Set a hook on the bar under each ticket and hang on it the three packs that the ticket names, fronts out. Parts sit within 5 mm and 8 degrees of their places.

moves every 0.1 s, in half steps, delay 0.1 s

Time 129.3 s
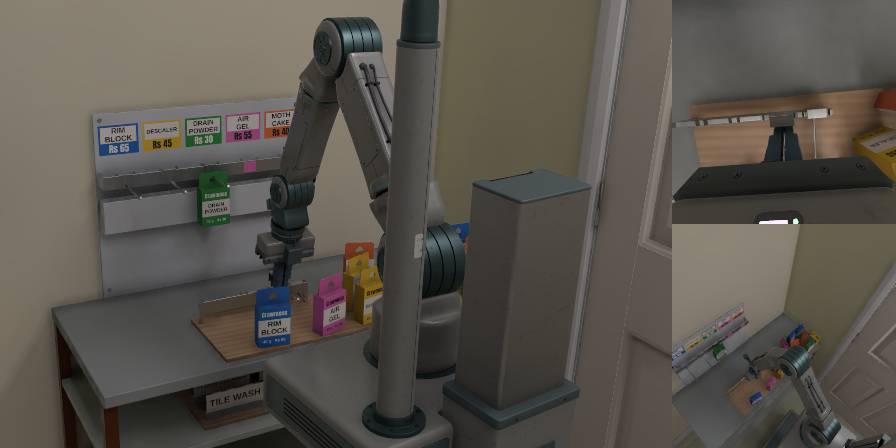C520 R476688669489598518587500550003e508556619

R479396552
R474402567
R471404573
R469406573498500498500
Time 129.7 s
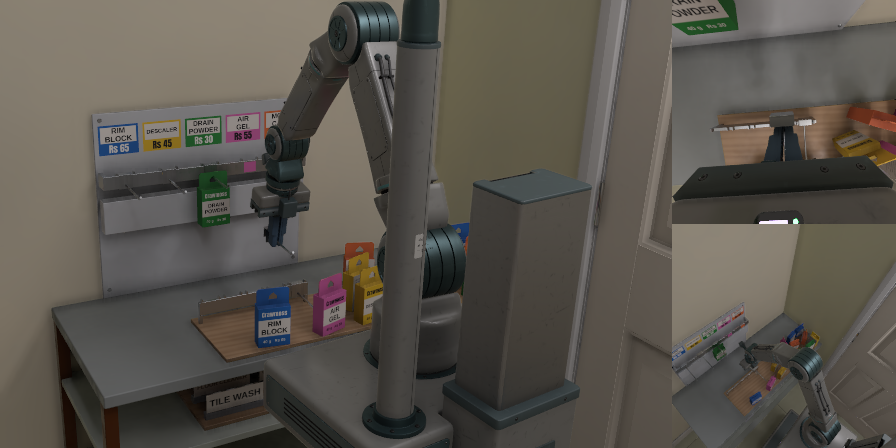C520 R472667678490598518587500550003e513550612

R469404573e504510520
R469408573e501516526
R471412575500500500500e491522531
R469424571
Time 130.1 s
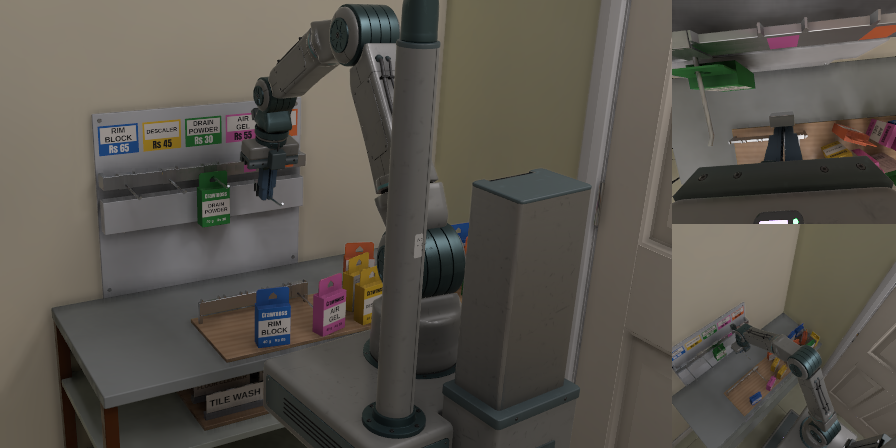C520 R466647694491598517587500550003e514552616

R470444565
R475464555500500500500
R482482540
R486494525
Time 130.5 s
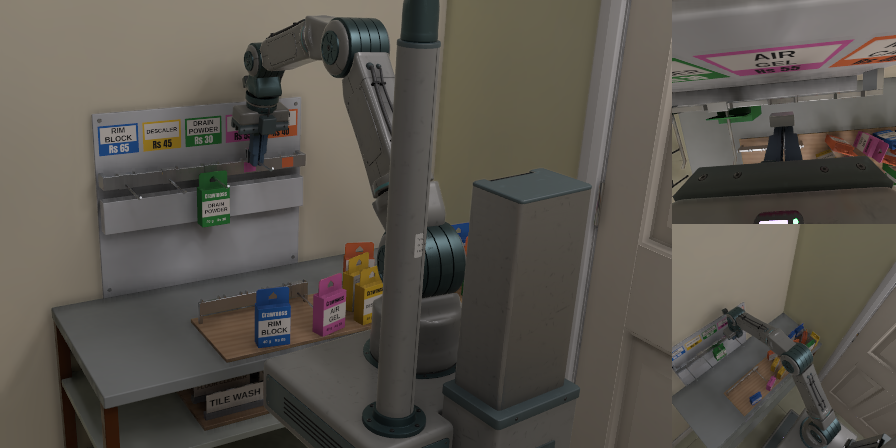C520 R460634707491598516587500550003e510559623

hold
R498500502
hold
hold
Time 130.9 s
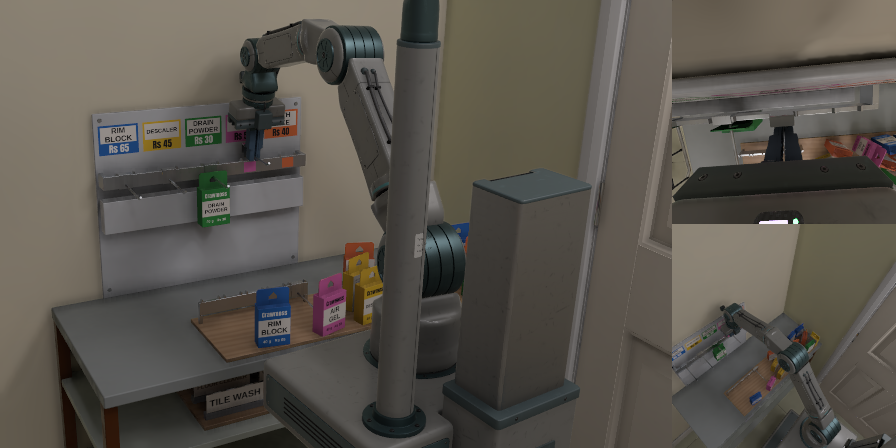C520 R458633710491598516587500550003e508561626

R500510502
R500520502
R500530502
R500534502
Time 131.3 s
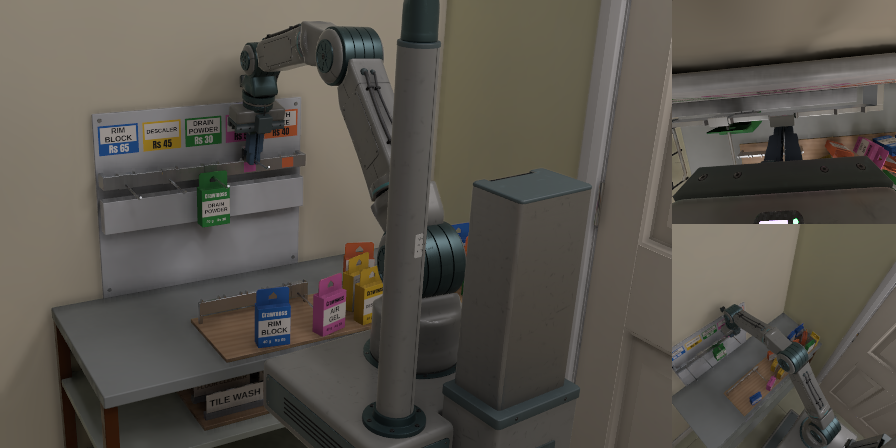C520 R458636711491598516587500550003e508562626

R500532500
R500526500
R500514500
hold
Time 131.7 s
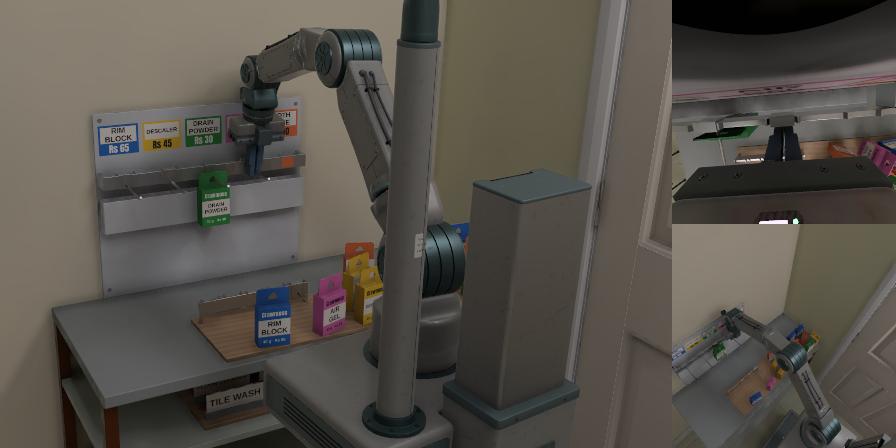C520 R458643711491598516587500550003e508563627

R500500500
hold
R500500500500500500517
hold
R502498498
R507494489
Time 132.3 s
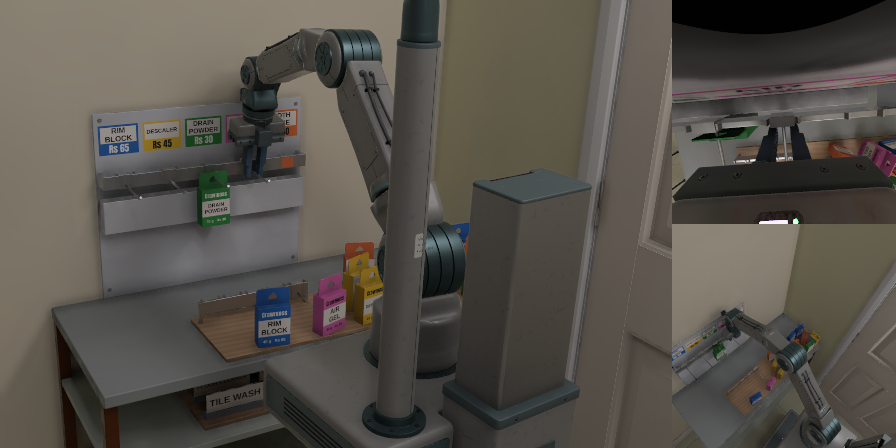C520 R458643711491598516587500550020e507563627

R516486474
R529472447
R545466423
R557478406
